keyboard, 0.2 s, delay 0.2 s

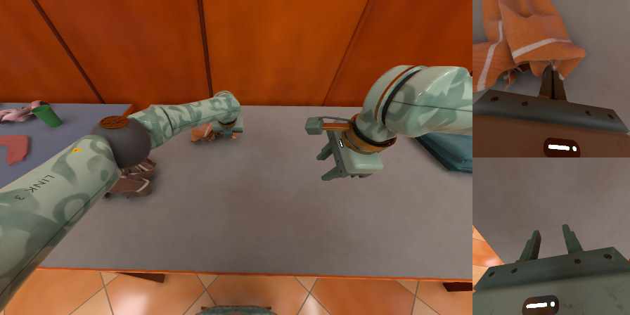R 218 301 243, 0 96 27, 2 -27 96, 44. L -30 438 525, 1 90 43, 100 0 -3, 2. Base. Head 0 48. Camera 1215, 0 74 67, 100 0 0

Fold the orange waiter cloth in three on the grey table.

L> r7 s1 x2
